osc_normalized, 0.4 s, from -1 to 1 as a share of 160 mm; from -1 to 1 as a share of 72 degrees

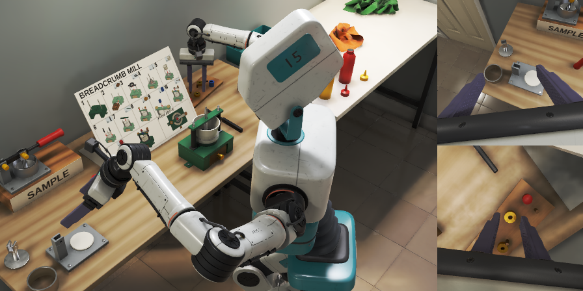R 437 -597 52, 0 0 -100, 99 15 0, 40. L 562 285 253, 64 -3 -76, -5 -100 0, 102. Base. Camera 73 1148 1231, 12 -76 -64, -99 -17 2

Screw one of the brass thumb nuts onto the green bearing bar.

[-0.003, 0.003, -0.140, 0.000, 0.000, 0.000, 0.37, 0.000, 0.000, 0.000, 0.000, 0.000, 0.000, -0.60, 0.000, 0.000, 0.000]
